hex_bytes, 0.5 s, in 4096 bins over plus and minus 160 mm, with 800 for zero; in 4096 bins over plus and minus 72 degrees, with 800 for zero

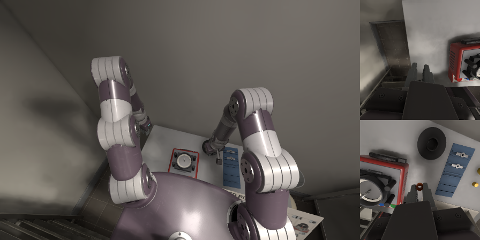R 182 767 317, 0 100 7, 97 -1 22, 16. L -209 713 429, 0 100 0, 87 0 -50, 17. Base. Camera 965, 0 81 59, 100 0 0

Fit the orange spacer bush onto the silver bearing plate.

7FD2616DF81B80A6C5FFF7FE7FC801800800800D0C800800800
